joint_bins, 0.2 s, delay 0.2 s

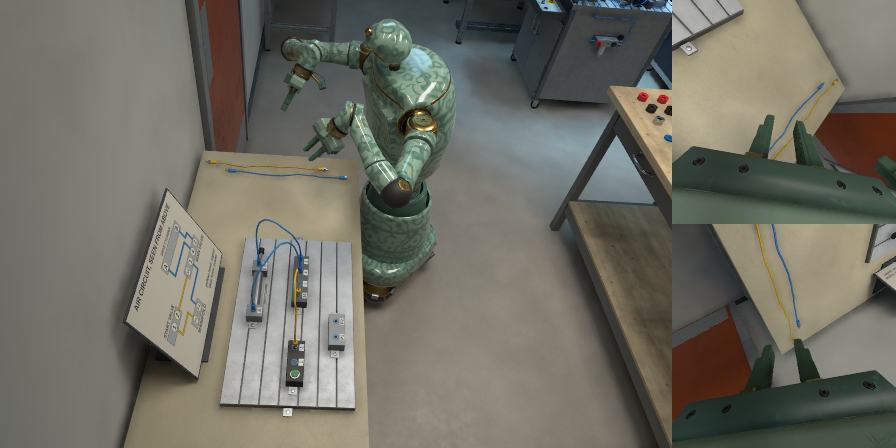R joints 99 29 -60 125 117 -131 159, 499 -70 217, 50 20 -84, 33 85 40, 28. L joints 101 57 -63 139 109 -108 -45, 475 179 202, 56 -20 -80, 23 -89 39, 28. Torso joints 201. Base. Camera 876 1444 1324, -26 -62 -74, -95 30 8

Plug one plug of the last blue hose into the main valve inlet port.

130 103 112 95 153 140 120 66 118 114 130 100 113 133 88 65 127 128 128 128
